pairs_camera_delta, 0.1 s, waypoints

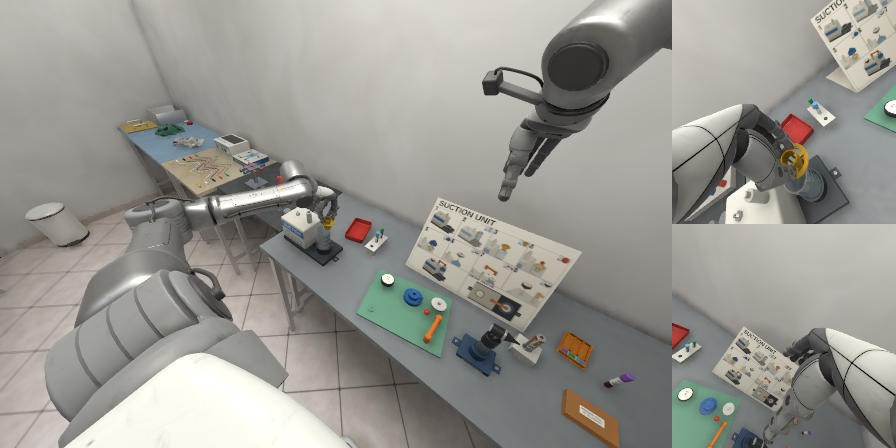R 325 -85 424, 0 76 65, 65 -49 58, 104, tips 9 -10 133, 25 112 135, 7 113 135, -11 113 131. L -33 -26 836, 0 77 64, -70 46 -55, 20, tips 15 -32 134, 27 -69 136, 6 -66 134, -11 -46 60. Base. Camera 741, 0 -76 -65

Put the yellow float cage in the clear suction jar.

R: position x=+0 y=+0 z=+0 | L: position x=-15 y=-5 z=+29 rotation rx=+0.4 ry=-2.6 rz=-1.6 grip=-15 thumb thumb_x=+1 thumb_y=-14 thumb_z=-4 index index_x=-2 index_y=+9 index_z=-3 middle middle_x=+0 middle_y=+3 middle_z=-1 ring ring_x=+0 ring_y=+1 ring_z=+1 | base forward=+0 left=+1 turn_left=+0.0
